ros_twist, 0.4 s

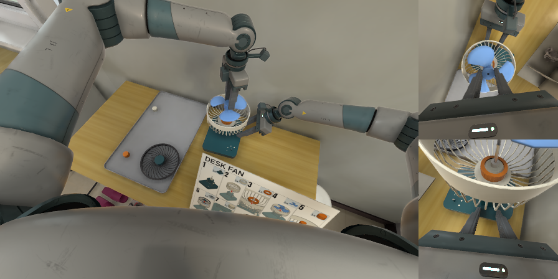R 573 -105 825, 6 59 -80, 100 -10 0, 46. L 577 -31 1016, 0 1 -100, -94 -34 0, 35. Base. Head 6 60. Camera 118 3 1511, 49 5 -87, 10 -99 0

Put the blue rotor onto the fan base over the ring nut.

right_twist: {linear: {x: 0.000, y: 0.001, z: 0.000}, angular: {x: 0.00, y: 0.00, z: 0.00}}
right_gripper: {position: 0.046}
left_twist: {linear: {x: -0.002, y: 0.002, z: -0.002}, angular: {x: 0.00, y: 0.00, z: 0.00}}
left_gripper: {position: 0.025}
cmd_vel: {linear: {x: 0.000, y: 0.000}, angular: {z: 0.000}}
head: {pan: 0.00, tilt: 0.00}
